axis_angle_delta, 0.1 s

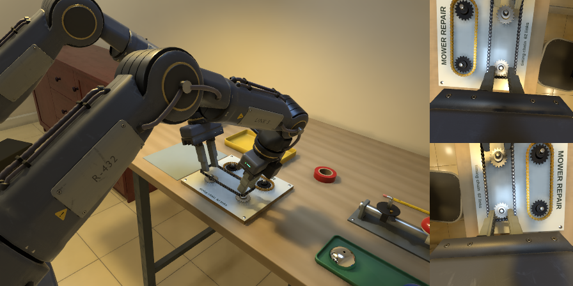R 624 -15 57, -7 34 -94, 98 18 0, 24. L 603 114 57, 6 -34 -94, -99 -17 0, 25. Camera 168 -482 510, 53 71 -46, 81 -59 4

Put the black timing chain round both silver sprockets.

right position: 0.0 -0.2 -0.1; rotation: -0.94 -0.12 -0.31 0.5; gripper: 2.6
left position: 0.0 0.0 0.0; rotation: 0.77 0.37 0.53 0.1; gripper: 2.6
